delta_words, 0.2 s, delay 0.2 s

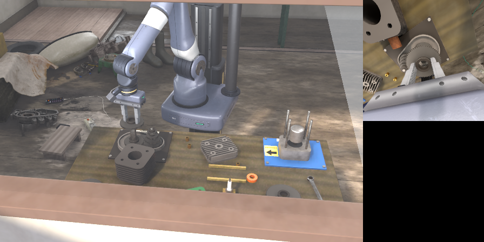R -206 833 1243, 0 100 0, -93 0 37, 39. Base. Camera 961, -1 56 83, 100 2 0

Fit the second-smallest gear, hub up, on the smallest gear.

R down 24 away 1 close 10
